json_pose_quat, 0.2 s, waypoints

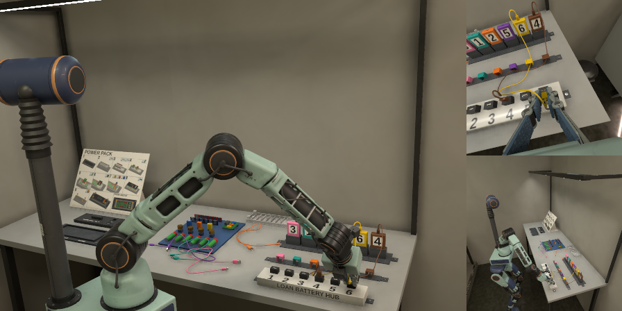R 535 -384 918, 63 14 -77, 22 -98 0, 14. Base. Camera -607 -933 1644, 74 63 -26, 64 -77 -6
{"arm": {"position": [0.535, -0.384, 0.918], "rotation": [0.039, -0.934, -0.103, -0.340], "gripper": 0.014}, "base": [0.000, 0.000, 0.000]}

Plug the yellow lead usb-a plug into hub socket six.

{"arm": {"position": [0.539, -0.383, 0.918], "rotation": [0.039, -0.933, -0.103, -0.344], "gripper": 0.000}}
